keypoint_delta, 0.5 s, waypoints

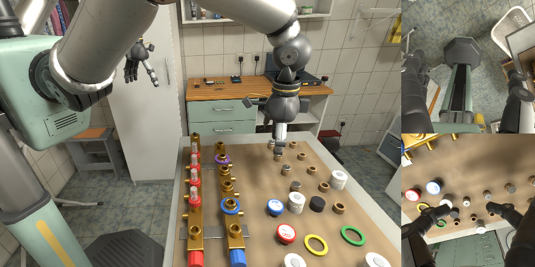R 189 320 457, 0 100 1, 23 -1 97, 53, tips 0 -36 133, 23 102 130, 0 35 135, -23 102 129. L -253 243 844, 0 100 0, 83 0 -56, 126, tips 0 76 145, 23 -74 147, 0 -74 147, -23 -74 147. Base. Camera 482, -2 52 85, 100 4 0

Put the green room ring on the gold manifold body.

R603564382470501521532501477t500500499i500501498m500500500r500500501 L501500499499500501500500501 B500500500
